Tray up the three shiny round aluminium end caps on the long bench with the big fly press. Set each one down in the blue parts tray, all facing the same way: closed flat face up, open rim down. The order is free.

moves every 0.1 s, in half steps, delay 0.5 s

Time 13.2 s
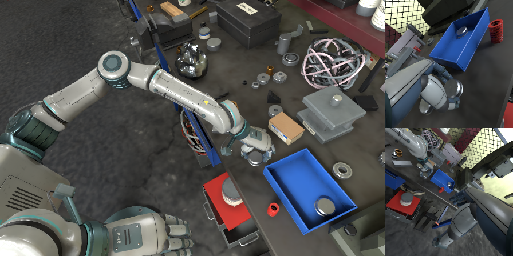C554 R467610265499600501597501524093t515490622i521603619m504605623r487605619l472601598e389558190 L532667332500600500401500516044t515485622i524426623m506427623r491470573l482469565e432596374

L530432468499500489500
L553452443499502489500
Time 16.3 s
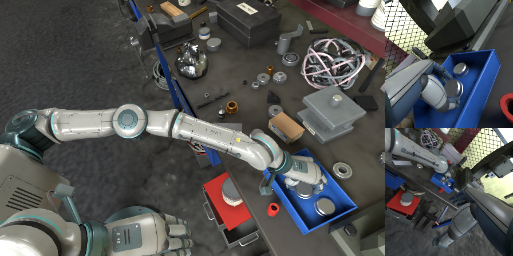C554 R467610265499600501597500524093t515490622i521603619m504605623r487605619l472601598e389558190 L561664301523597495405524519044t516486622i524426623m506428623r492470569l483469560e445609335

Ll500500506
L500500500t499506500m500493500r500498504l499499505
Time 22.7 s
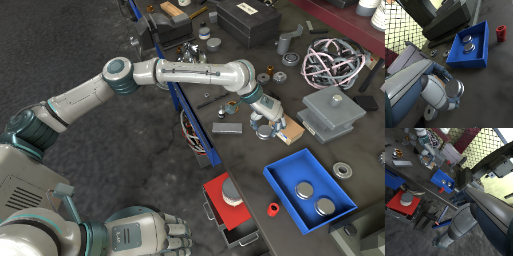C554 R467610266499600500597501524093t515490622i521603619m504605623r487605619l472601598e389558190 L543650341501600500408501540043t515485622i524427623m506427622r492471569l483469561e437599367

L517504463500482498500
L512502478500486498500
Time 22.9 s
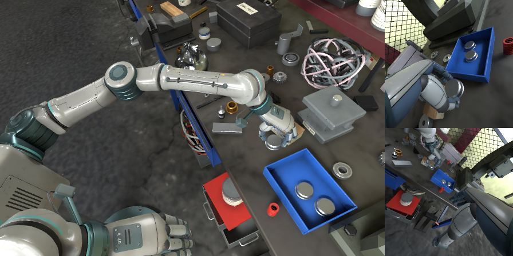C554 R467610265499600500597501524093t515490622i521603619m504605623r487605619l472601598e389558190 L548650330501600499405502532043t515485622i524427623m506427622r492471569l483469561e441599358

L506500491500492498500
hold
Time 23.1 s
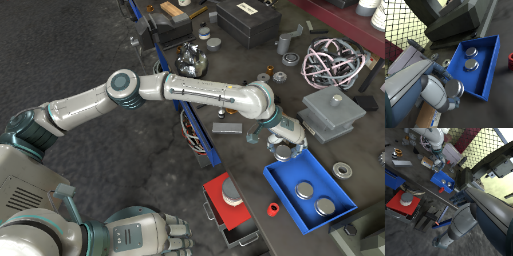C554 R467610266499600500597501524093t515490622i521603619m504605623r487605619l472601598e389558190 L551650322502600499403502524043t515485622i524427623m506427622r492471569l483469561e443599349

L500500500
hold
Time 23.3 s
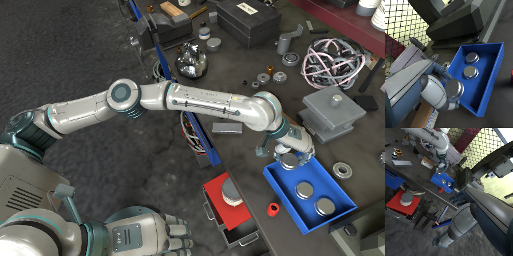C554 R467610265499600500597501524093t515490622i521603619m504605623r487605619l472601598e389558190 L554650316503600499401503516043t515485622i524427623m506427622r492471569l483469561e445600343

L500502500
L500516502
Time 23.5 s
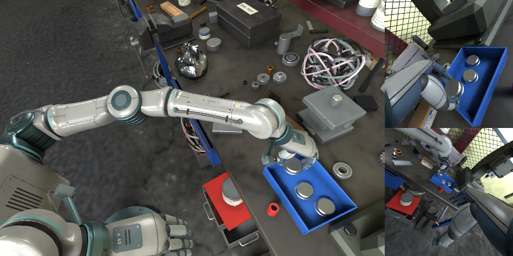C554 R467610265499600500597501524093t515490622i521603619m504605623r487605619l472601598e389558190 L555650314503600499401503512043t515485622i524427623m506427622r492471569l483469561e445600341

L499534504
L501548502e500528502
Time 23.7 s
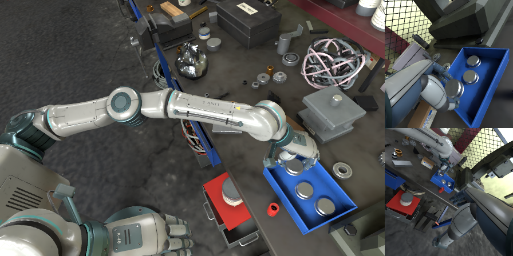C554 R467610265499600500597501524093t515490622i521603619m504605623r487605619l472601598e389558190 L555650314504600500401504511043t515485622i524427623m506427622r492471569l483469561e445600341

L501554502
L500550502
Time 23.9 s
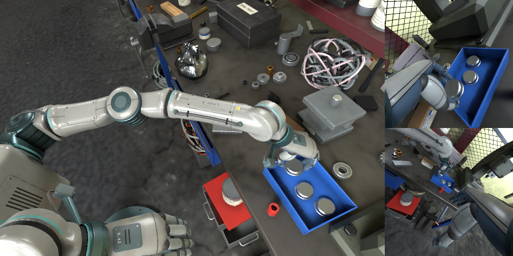C554 R467610265499600501597501524093t515490622i521603619m504605623r487605619l472601598e389558190 L555650314504600500401504511043t515485622i524427623m506427622r492471569l483469561e445600341

L500536500
L500524498
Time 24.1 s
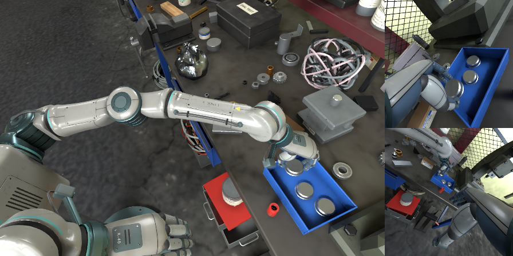C554 R467610265499600501597501524093t515490622i521603619m504605623r487605619l472601598e389558190 L555653315504600500401504512043t515485622i524427623m506427622r492471569l483469561e445601341

L500516498
hold
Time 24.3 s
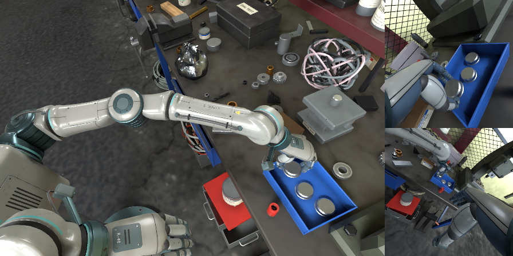C554 R467610266499600501597501524093t515490622i521603619m504605623r487605619l472601598e389558190 L555658315504600500401504512043t515485622i524427623m506427622r492471569l483469561e445605341

hold
hold
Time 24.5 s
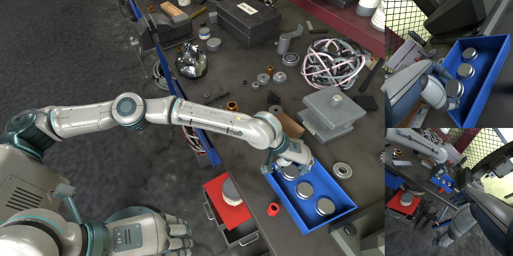C554 R467610265499600501597501524093t515490622i521603619m504605623r487605619l472601598e389558190 L555663315504600500401504512043t515485622i524427623m506427622r492471569l483469561e445607341

Lt500498500i500503500m500501500r500500499
L500502500t500501500i500501500m500501500r500500499
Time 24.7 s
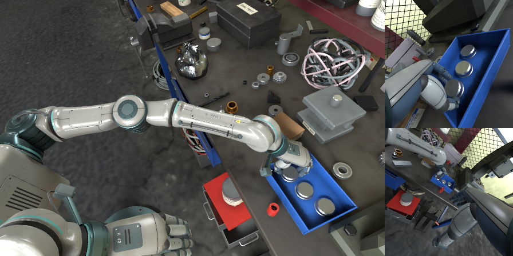C554 R467610265499600501597501524093t515490622i521603619m504605623r487605619l472601598e389558190 L555666315504600500401504512043t515485622i524426623m506427622r492471569l483469561e445608340

L500500500t500502500i500498500m500498500r499500500
Lt500504500i500496500m500496500r499500500
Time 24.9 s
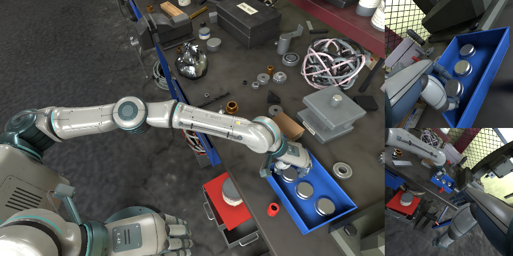C554 R467610265499600501597501524093t515490622i521603619m504605623r487605619l472601598e389558190 L555666315504600500401504512044t515485622i524426623m506427623r492471569l483469561e445608340

Lt500509500i500487500m500487500r500500502l500500502
Lt500509500r500499503l500499506
Lt500508499i499493499r500498504l500499506
Lt500503500r500499503l500499506
L500496500t500497500r500499503
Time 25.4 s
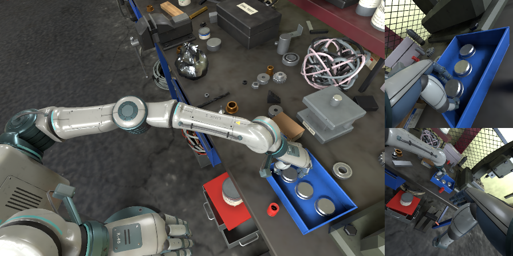C554 R467610265499600501597501524093t515490622i521603619m504605623r487605619l472601598e389558190 L555666315504600500401504512046t515487622i524425623m506426623r492471569l483469561e445608340

L500482500t500495500
L500464500r500500502l500499502
